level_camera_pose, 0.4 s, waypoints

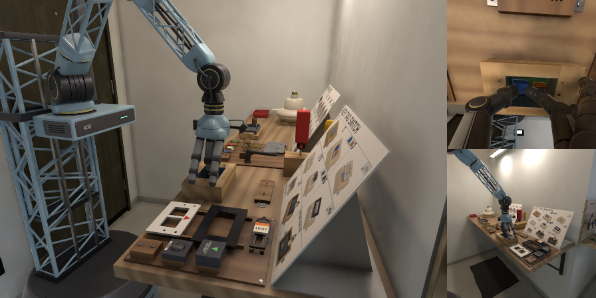R -34 331 841, -3 100 0, -25 0 -97, 11, tips 0 -18 175, 30 113 166, 0 17 178, -30 113 167. Base. Camera 384, 0 30 95, 100 1 0
R491583460497600500475500403011t500500500i500500500m500500500r500500500 B500500500

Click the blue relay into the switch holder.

R492583460497600501475500403000t500503500i500499501m500496499r500500499
